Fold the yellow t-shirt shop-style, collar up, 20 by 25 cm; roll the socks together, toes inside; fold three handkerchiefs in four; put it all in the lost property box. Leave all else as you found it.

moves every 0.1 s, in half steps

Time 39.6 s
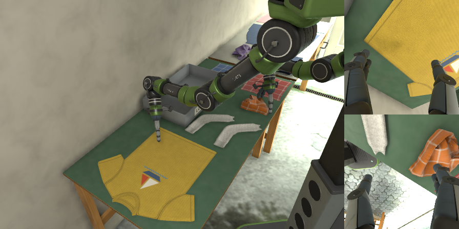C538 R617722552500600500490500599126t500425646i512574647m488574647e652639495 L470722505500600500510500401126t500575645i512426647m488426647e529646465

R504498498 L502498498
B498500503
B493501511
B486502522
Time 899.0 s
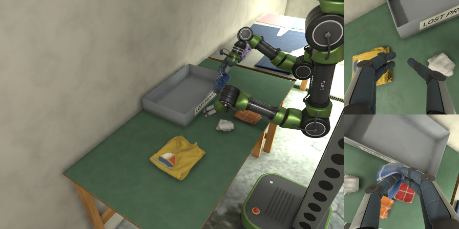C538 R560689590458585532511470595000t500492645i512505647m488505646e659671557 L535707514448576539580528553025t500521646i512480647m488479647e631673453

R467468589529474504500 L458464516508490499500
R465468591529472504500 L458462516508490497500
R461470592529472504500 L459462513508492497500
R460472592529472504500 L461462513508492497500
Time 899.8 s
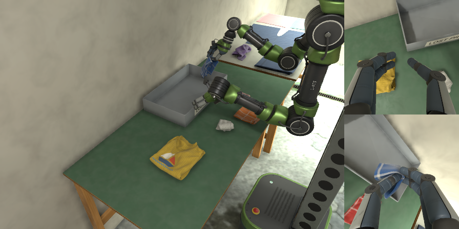C538 R547681618445573541487444582000t500492645i512505647m488505646e644665569 L523696519446574539575521562025t500521646i512480647m488479647e618674458

R455484585518484498500 L473468512508492499500
R452484583516486496500 L473468512508492499500
R450484581516486496500 L475470511508492499500
R450484581516486496500 L475470511508494499500
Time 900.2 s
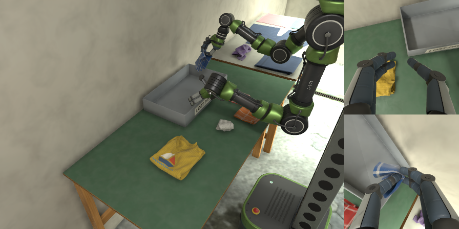C538 R538679634443570543478436574000t500492645i512505647m488505646e636658577 L517691521445573540572517567025t500521646i512480647m488479647e613674459

R450486579518486498500 L477470511508494499500
R450486581518486498500 L479470509508492499500
R448488579518486496500 L481470509508492499500
R448490577516486496500 L481470509508492499500
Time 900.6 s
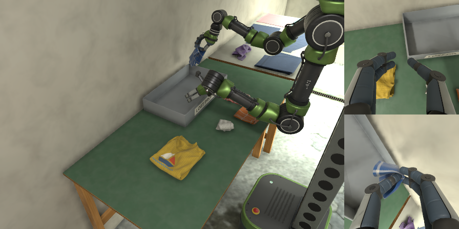C538 R529677647440567545471430566000t500492645i512505647m488505646e628649584 L514686523444572541570514570025t500521646i512480647m488479647e610674461

R445492576516486496500 L483470508508492499500
R447494571516488498500 L485474508508494499500
R462494551512492498500 L491482505506496499500
hold
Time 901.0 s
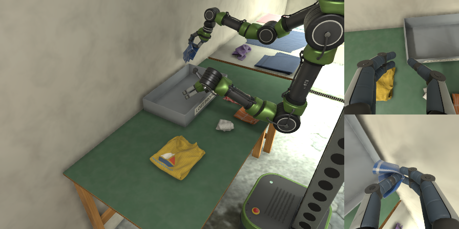C538 R521676658439564546466426558000t500492645i512505647m488505646e620637592 L511683524443571542567510573025t500521646i512480647m488479647e607674462

L502496500502498500500
hold
hold
L502498500
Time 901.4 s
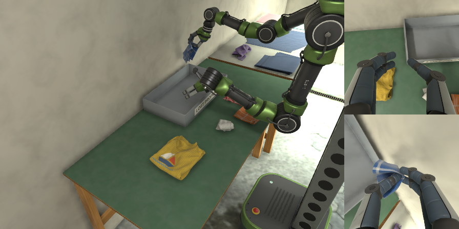C538 R521676659439564546466426558000t500492645i512505647m488505646e619636592 L511682524443571542567510574025t500521646i512480647m488479647e607674461

hold
hold
R500498498
hold
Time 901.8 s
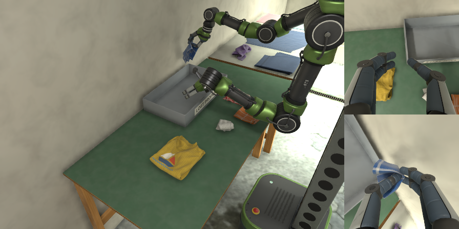C538 R521676659439564546466426558000t500492645i512505647m488505646e619636592 L511682524443571542567510574025t500521646i512480647m488479647e607674462

R502498498
hold
hold
hold
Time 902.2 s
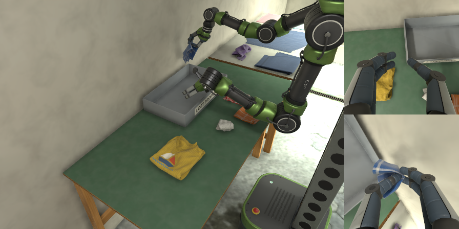C538 R521676659439564546466426558000t500492645i512505647m488505646e619636592 L511682524443571542567510574025t500521646i512480647m488479647e607674462

hold
hold
hold
R502506500e497502504 L502506498e496508501
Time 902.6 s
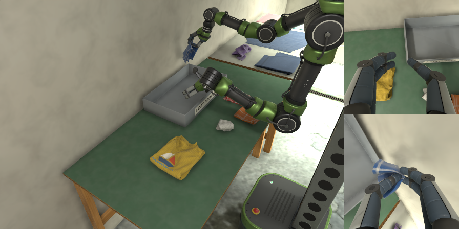C538 R521676659439564546466426558000t500492645i512505647m488505646e619636592 L511682524443571542567510574025t500521646i512480647m488479647e607674462

R502520500e497516504 L502520498e496522501
R502540500e496532502 L502540498e496540501
R502556498e498546502 L502556500e500550500
R502562498e498550502 L502564500e500554500
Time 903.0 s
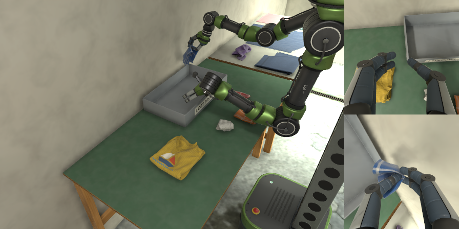C538 R521683659439564546466426558000t500492645i512505647m488505646e619641592 L511689524443571542567510574025t500521646i512480647m488479647e607679461

R504560498e498550502 L502560500e500554500
R504554499e498548502 L502556500e498554500
R504552499e498548502 L502552500e496554501
R504550499e496548502 L502550500e496554501
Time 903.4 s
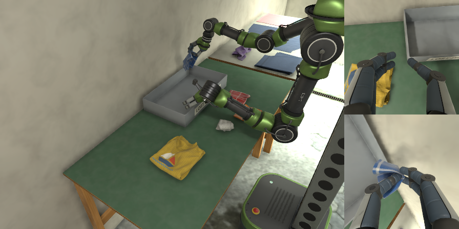C538 R521693659439564546466426558000t500492645i512505647m488505646e619650592 L511699524443571542567510574025t500521646i512480647m488479647e607688461

R502552498e496548502 L502552498e496554501
R502552498e496548502 L502552498e496554501
R502552498e496548502 L502552498e496554501
R502548498e496548502 L502550500e496554501
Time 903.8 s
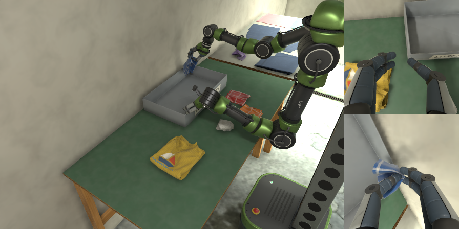C538 R521702659439564546466426558000t500492645i512505647m488505646e619658592 L511707524443571542567510574025t500521646i512480647m488479647e607696461

R504542499e496548502 L502542500e494554503
R504528499e497538504 L502530500e492544503
hold
hold
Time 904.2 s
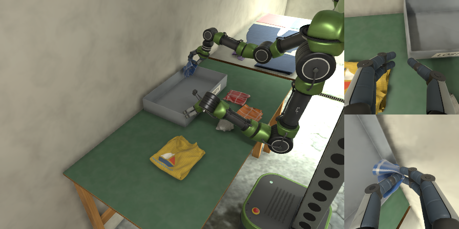C538 R521706659439564546466426558000t500492645i512505647m488505646e619666592 L511712524443571542567510574025t500521646i512480647m488479647e607704462

R502498498
hold
hold
hold
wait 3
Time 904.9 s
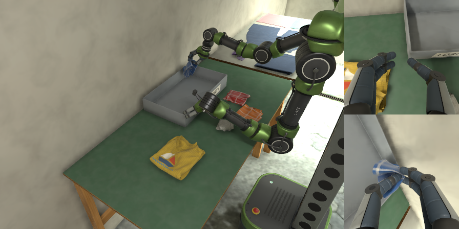C538 R521706659439564546466426558000t500492645i512505647m488505646e619666592 L511712524443571542567510574025t500521646i512480647m488479647e607704462

R499512504500498500500
R493526507502498498500
R491538509502496498500
R493544507 L502498500
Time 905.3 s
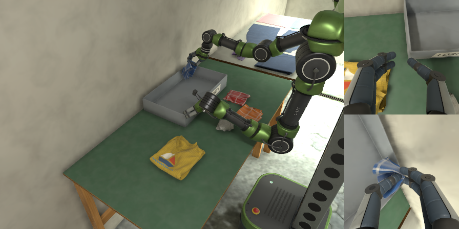C538 R519711660439564546464426557000t500492645i512505647m488505646e618664593 L511712524443571542567510574025t500521646i512480647m488479647e607704462

R497542504502496498500
R502542502
R506542499504496498500
R511542494504496498500
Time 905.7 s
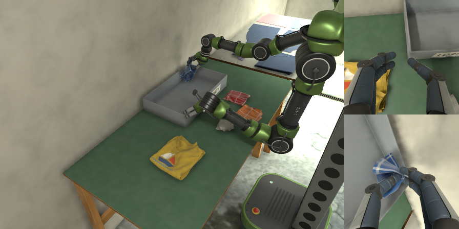C538 R519718660439565545463426555000t500492645i512505647m488505646e617662594 L511712524443571542567510574025t500521646i512480647m488479647e607704462

R517542490503496496500
R520542485503496496500
R526542481503496496500
R528540480501496496500
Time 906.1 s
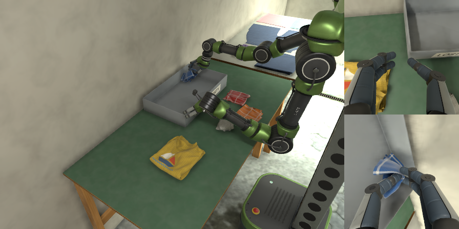C538 R522725658439565545459426553000t500492645i512505647m488505646e618665592 L511712524443571542567510574025t500521646i512480647m488479647e607704462

R528538480501496496500
R528536480499496494500
R528534480499498494500
R528532480499498492500
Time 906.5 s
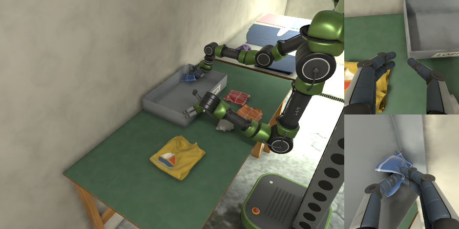C538 R526730655440567544456427552000t500492645i512505647m488505646e621670590 L511712524443571542567510574025t500521646i512480647m488479647e607704462

R529532478499498492500
R529530478
R524522483499498496500
hold
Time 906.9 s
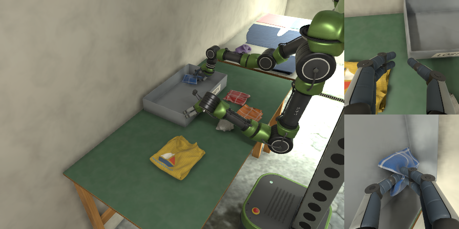C538 R530736652442569543453429552000t500492645i512505647m488505646e624674588 L511712524443571542567510574025t500521646i512480647m488479647e607704462

hold
hold
hold
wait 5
R509508495500498498500
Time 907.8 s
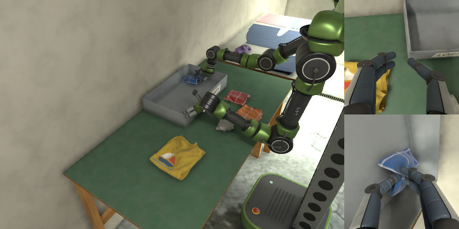C538 R530736652442570543453429552000t500492645i512505647m488505646e625675587 L511712524443571542567510574025t500521646i512480647m488479647e607704462

R517516490499498494500
R522524485499496492500
R522522485499496492500
R520520485499496492500
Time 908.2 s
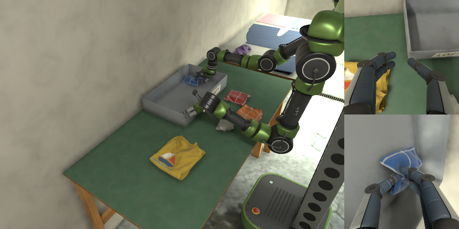C538 R533739650444572541450431552000t500492645i512505647m488505646e626676587 L511712524443571542567510574025t500521646i512480647m488479647e607704462

R519518488499496492500
R517516488499496494500
R515514488499496494500
R513512490499496494500
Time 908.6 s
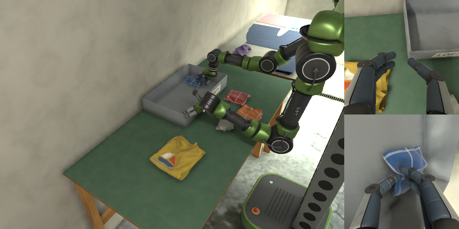C538 R535743648446574540446433551000t500492645i512505647m488505646e627677586 L511712524443571542567510574025t500521646i512480647m488479647e607704462

R509508493499498494500
R507504495
hold
hold
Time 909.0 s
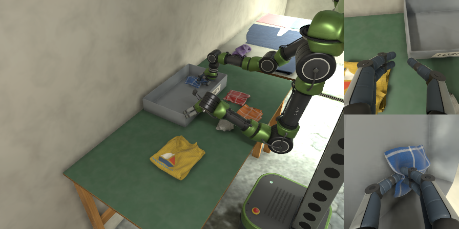C538 R537744647448576539444435551000t500492645i512505647m488505646e626677586 L511712524443571542567510574025t500521646i512480647m488479647e607704462

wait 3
R500496500t500513494i500490495m500491496
R498494502t500502497i500500497m500501498
R498490502t500491500i500512499m500512500
R499490504t500486501i500515500m500515500
R499490504t500485502i500516501m500515501
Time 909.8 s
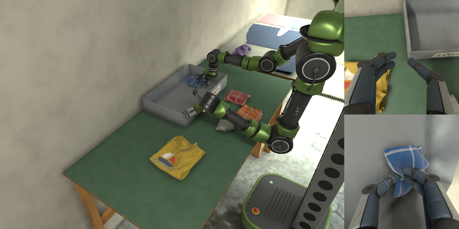C538 R536743648448576539444435551009t500486645i512512646m488513646e626677586 L511712524443571542567510574025t500521646i512480647m488479647e607704462

R497492504t500492501i500509501m500508501
R498494502i500503500
R498496502t500497500
R498496502
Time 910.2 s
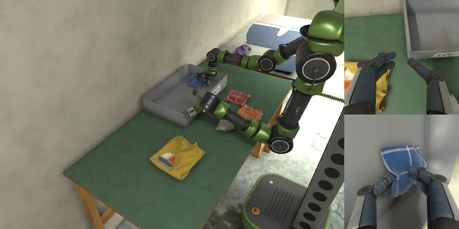C538 R535742649448576539444435551024t500479645i512521646m488520647e625676587 L511712524443571542567510574025t500521646i512480647m488479647e607704462

Rt500498501
R504496498498498496500t500498501
R511498493497498494500
R517498488495498491500
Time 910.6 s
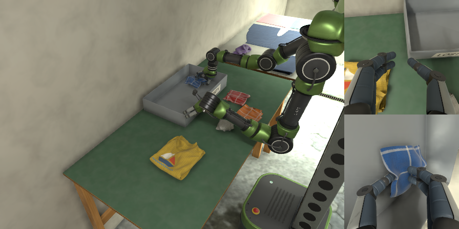C538 R535742649448577538442436551026t500478646i512521646m488521647e624675587 L511712524443571542567510574025t500521646i512480647m488479647e607704462

R518500486495498491500
R518500486493498489500t500499500
R517500488493500489500
R517498488493500489500
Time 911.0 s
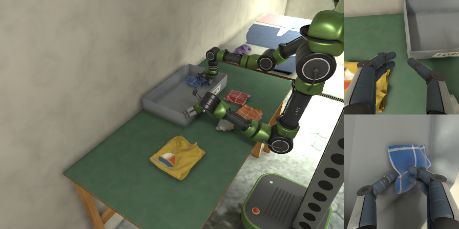C538 R538742647452580535439441552025t500478645i512521646m488521647e624675587 L511712524443571542567510574025t500521646i512480647m488479647e607704462

R517498488495500491500
R517494488495498491500
R517488488495498491500t500500501
R515478490493500493500t500501500
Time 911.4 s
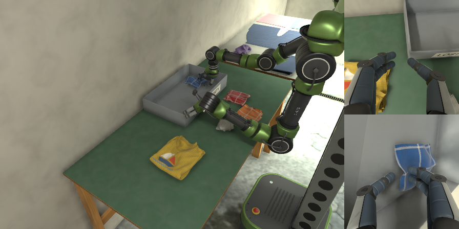C538 R541742645457585532435447554026t500477646i512521646m488521647e624674587 L511712524443571542567510574025t500521646i512480647m488479647e607704462

R513470490495500495500
R509462493498502500500
R505454493503502506500
R501442494506504511500
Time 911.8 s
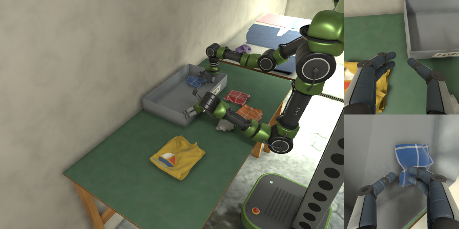C538 R542737643459586530434449555025t500478646i512521646m488521647e625676586 L511712524443571542567510574025t500521646i512480647m488479647e607704462

R497428494508504513500
R495416493508504515500
R491410491508502515500
R495434493
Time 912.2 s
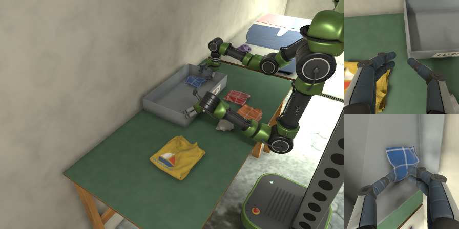C538 R541726643453581535439442555025t500478646i512521646m488521647e628680584 L511712524443571542567510574025t500521646i512480647m488479647e607704462

R498460496
R500486498
hold
hold
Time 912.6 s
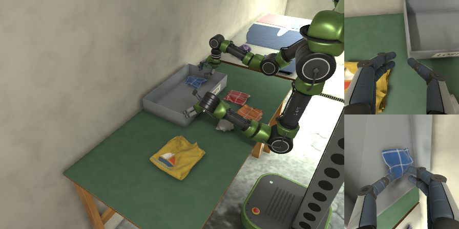C538 R540719642451579536442439554025t500478646i512521646m488521647e628680583 L511712524443571542567510574025t500521646i512480647m488479647e607704462

hold
R502494500 L502496498
R502486500e498486500 L502486498e496488501
R502470500e498472500 L502472500e496474501
R502454500e498456500 L502454500e496458501
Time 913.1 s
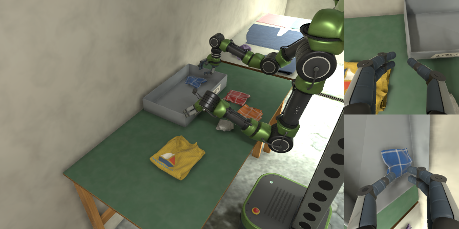C538 R540717642451579536442439554025t500478646i512521646m488521647e628678583 L511710524443571542567510574025t500521646i512480647m488479647e607703462

R504440499e498446502 L504440499e494448503
R504432499e498442502 L504432499e492444503
R502436500e498442502 L502436500e494444503
R502440500e498442500 L502440500e494444503
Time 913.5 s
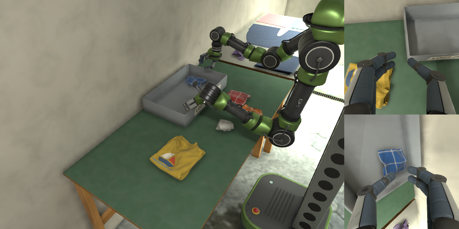C538 R540706642451579536442439554025t500478646i512521646m488521647e628670584 L511699524443571542567510574025t500521646i512480647m488479647e606694462

R502444498e498442500 L502444498e496444501
R502444498e498442500 L502444498e498444500
R502444498e498442500 L502446498e498444500
R502444500e498442500 L502444500e498444500
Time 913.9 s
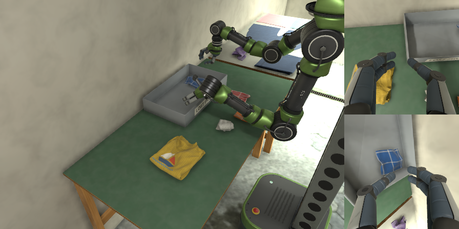C538 R540699642451579536442439554025t500478646i512521646m488521647e628661583 L511692524443571542567510574025t500521646i512480647m488479647e606685462

R502442500e498442500 L502444500e496444501
R502444500e498442500 L502444500e498444500
R502444500e498442500 L502444500e498444500
R502448500e498442500 L502448500e498444500
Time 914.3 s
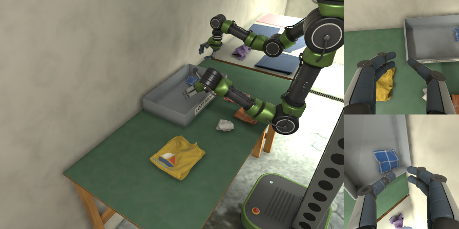C538 R540689642451579536442439554025t500478646i512521646m488521647e628652584 L511682524443571542567510574025t500521646i512480647m488479647e606676462

R502456500e500444500 L502456500e502444500
Re500460500 Le502460500
hold
hold
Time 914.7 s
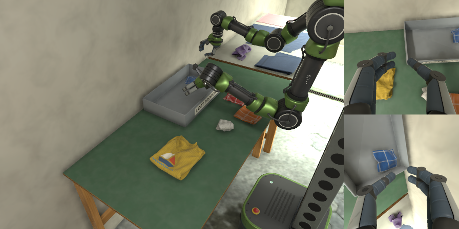C538 R540685642451579536442439554025t500478646i512521646m488521647e628645583 L511678524443571542567510574025t500521646i512480647m488479647e607669462

R502496498 L502496498
hold
hold
hold
R493494509504500503500 L536498510495498493500
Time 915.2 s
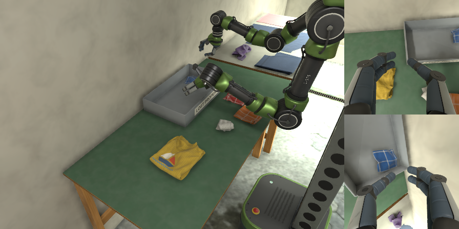C538 R540684642451579536442439554025t500478646i512521646m488521647e628645583 L511677524443571542567510574025t500521646i512480647m488479647e607669462

R482492520507500505500 L569498521492496483500
R476492529509498509500 L597498534489494475500
R472490532509498509500 L606500537486492472500
R472492532511496509500 L606500537486492472500
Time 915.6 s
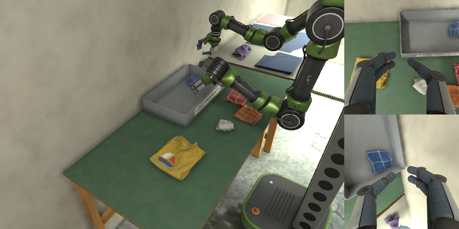C538 R537683645448576538443436551025t500478646i512521646m488521647e627643585 L521678527449577538566507575025t500521646i512480647m488479647e611669461

R472490532511498509500 L604500539486492472500
R470490532511498509500 L600500539486494472500
R472490530509498509500 L598502540486494472500
R472490530509496509500 L598502542486494474500
